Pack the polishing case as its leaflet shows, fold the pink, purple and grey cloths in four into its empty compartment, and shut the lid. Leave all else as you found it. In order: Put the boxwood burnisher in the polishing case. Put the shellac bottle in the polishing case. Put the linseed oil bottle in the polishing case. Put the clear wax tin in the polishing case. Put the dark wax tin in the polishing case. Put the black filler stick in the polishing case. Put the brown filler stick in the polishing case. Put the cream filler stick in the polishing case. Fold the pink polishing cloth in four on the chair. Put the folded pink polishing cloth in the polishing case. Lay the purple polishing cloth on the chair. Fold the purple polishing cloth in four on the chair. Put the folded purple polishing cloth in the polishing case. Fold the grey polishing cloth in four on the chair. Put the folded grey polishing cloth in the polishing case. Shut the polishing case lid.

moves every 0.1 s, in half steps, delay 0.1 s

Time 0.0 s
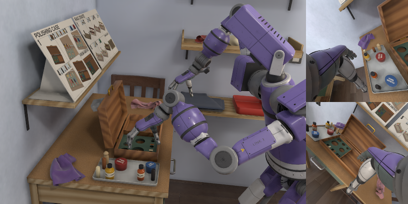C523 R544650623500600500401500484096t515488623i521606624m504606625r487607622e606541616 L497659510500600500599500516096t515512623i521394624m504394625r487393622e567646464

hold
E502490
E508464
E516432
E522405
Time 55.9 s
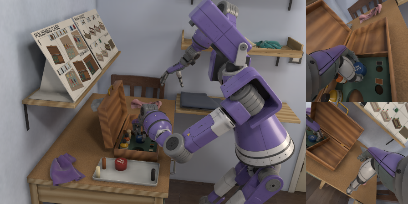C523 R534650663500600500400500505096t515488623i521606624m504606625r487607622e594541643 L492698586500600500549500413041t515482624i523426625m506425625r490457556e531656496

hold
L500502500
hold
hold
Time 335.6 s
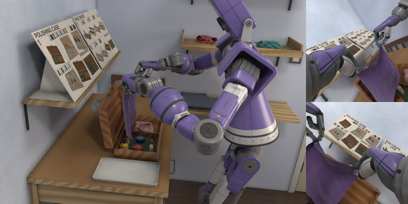C523 R483623601443582492419442492000t515541622i517553624m507545563r490543556e565622670 L476622553466580549546559434000t516459622i516445624m506455563r490457555e549622461

R500496502
hold
hold
R500500500
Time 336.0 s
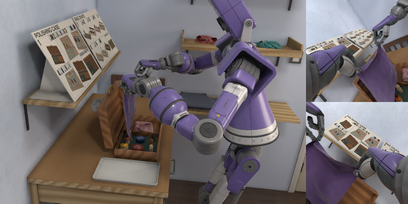C523 R483622601442581494419441491000t515541622i517553624m507545563r490543556e565622670 L476622553467581549546559433000t516459622i516445624m506455563r490457555e549622461

hold
hold
hold
hold
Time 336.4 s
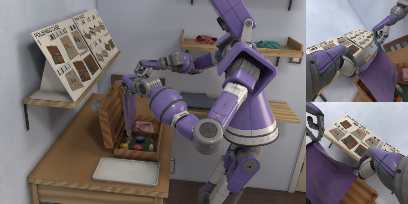C523 R483622601442581493419441491000t515541622i517553624m507545563r490543556e565622670 L476622553467581549546559433000t516459622i516445624m506455563r490457555e549622461

hold
hold
hold
hold
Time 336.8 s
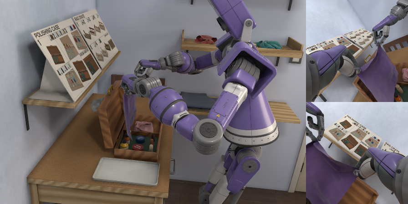C523 R483622601442581493419442491000t515541622i517553624m507545563r490543556e565622670 L476622553467581549546559433000t516459622i516445624m506455563r490457555e549622461

hold
hold
hold
hold
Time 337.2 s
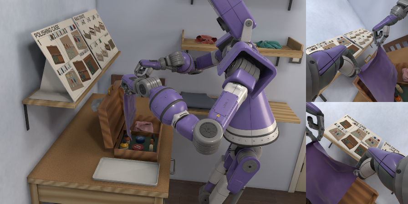C523 R483622601442581493419442491000t515541622i517553624m507545563r490543556e565622670 L476622553467581549546559433000t516459622i516445624m506455563r490457555e549622461

hold
hold
hold
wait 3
Re506528484
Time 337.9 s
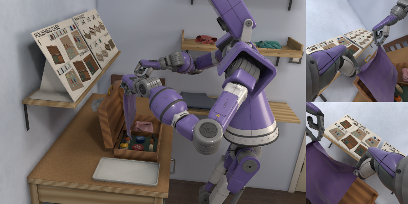C523 R483622601442581493419442491000t515541622i517553624m507545563r490543556e565622670 L476622553467581549546559433000t516459622i516445624m506455563r490457555e549622461

Re512556466
Re517566454
R500500500502500502500e517566446
Re517564440
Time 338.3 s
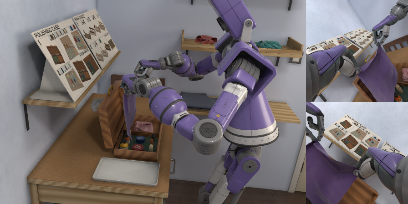C523 R483622601442581493419442491000t515541622i517553624m507545563r490543556e568635662 L476622553467581549546559433000t516459622i516445624m506455563r490457555e549621461

Re517562434
Re517558428
Re511540444
hold
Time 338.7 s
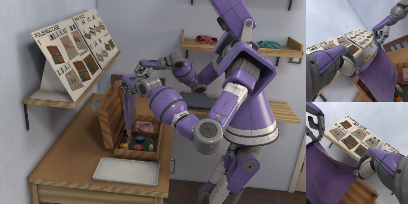C523 R483622601442581494420441491000t515541622i517553624m507545563r490543556e571647648 L476622553467581549546559433000t516459622i516445624m506455563r490457555e549622461

hold
hold
hold
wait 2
B500496496
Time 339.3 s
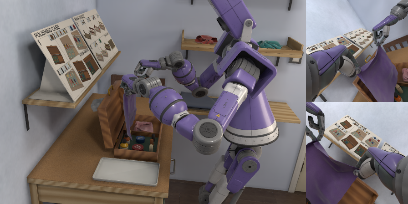C523 R483622601441581494420441491000t515541622i517553624m507545563r490543556e571647648 L476622553467581549546559433000t516459622i516445624m506455563r490457555e549622461

B501490491
B501484485
B501478480
B501473476
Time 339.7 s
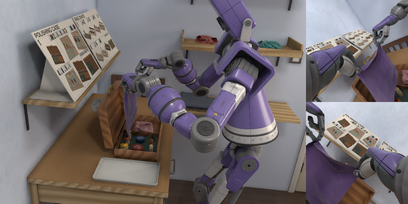C523 R485622610441581496419441493000t515541622i517553624m507545563r490543556e575647655 L476622562469581550543559432000t516459622i516445624m506455563r490457555e545622469

B501469472
B501467470
B501466469
B501465468
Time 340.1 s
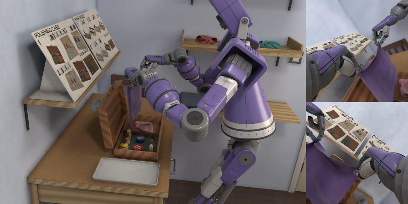C523 R491622633441581501419441500000t515541622i517553624m507545563r490543556e585647671 L478622586473581553537559428000t516459622i516445624m506455563r490457555e539622489

B501467470
B501471473
B501474476
B501479481
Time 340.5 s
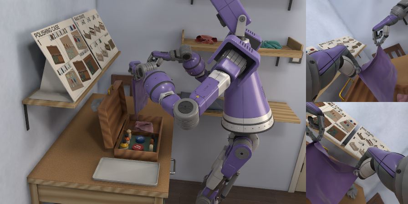C523 R500622657441581506420441508000t515541622i517553624m507545563r490543556e596647685 L482622611478581555531559425000t516459622i516445624m506455563r490457555e534622508

B501484486
B500491491
hold
hold
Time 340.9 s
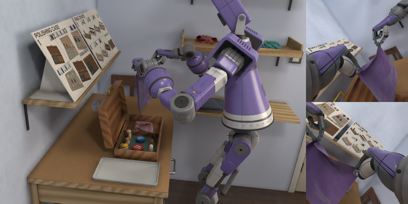C523 R504622667442581508420441511000t515541622i517553624m507545563r490543556e600647690 L485622622480581555528559424000t516459622i516445624m506455563r490457555e533622514

hold
hold
hold
hold
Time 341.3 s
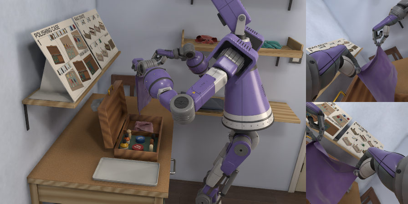C523 R504622666442581508420441511000t515541622i517553624m507545563r490543556e600647689 L485622621480581555528559424000t516459622i516445624m506455563r490457555e533622514

hold
hold
R500502500 L500502500
R500518500500500498500e499520488 L500516500500500498500e498512500
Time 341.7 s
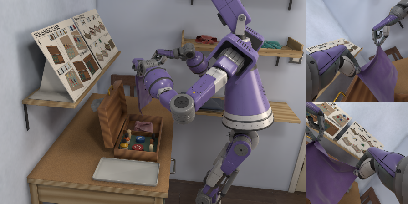C523 R504622666442581508420441511000t515541622i517553624m507545563r490543556e600647689 L485622621480581556528559424000t516459622i516445624m506455563r490457555e533622514

R498540500499500496500e495548477 L498538500499500496500e494530499
R498554500e490568474 L498554500e491544496
R500548500e488572474 L500550500500500500500e490546494
R502544500e488570474 L502544500e490546494
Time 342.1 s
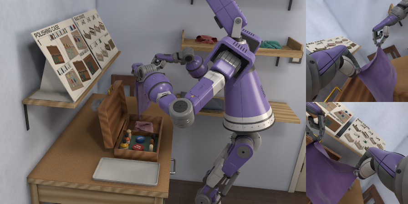C523 R504632666444582508418443511000t515541622i517553624m507545563r490543556e600660684 L484632621482582555529558424000t516459622i516445624m506455563r490457555e532630513

R500530500e481560480 L500530500501500504500e490540494
R500518500501500504500e471552482 L500518500e486534495
R500500500e474534484 L500502500502500501500e489518496
Re486512491 L500494500502500501500
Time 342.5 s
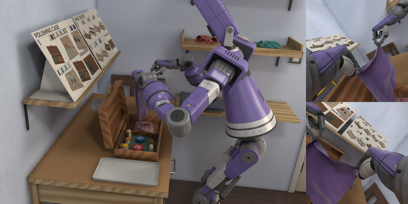C523 R504639666442581508419442511000t515541622i517553624m507545563r490543556e594671680 L485638621481581555529558424000t516459622i516445624m506455563r490457555e529637512

hold
hold
L500502500
R500502500
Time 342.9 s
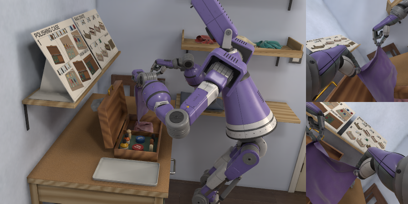C523 R504637666442581508420441511000t515541622i517553624m507545563r490543556e594671680 L485637621480581556528559424000t516459622i516445624m506455563r490457555e530637512

E496502
E478510
E451522
E431532
